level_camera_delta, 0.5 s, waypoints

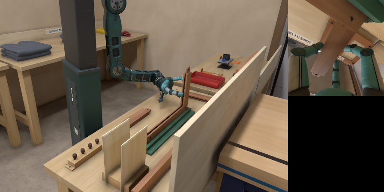R 234 510 1158, 81 0 -59, 59 -1 81, 58, tips 0 -47 153, 28 16 151, -29 17 151. Base. Camera 1422, 1 43 90, 100 -3 0

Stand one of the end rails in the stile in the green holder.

R470503531500500501531t500487499i521512501m484509501 B500500501
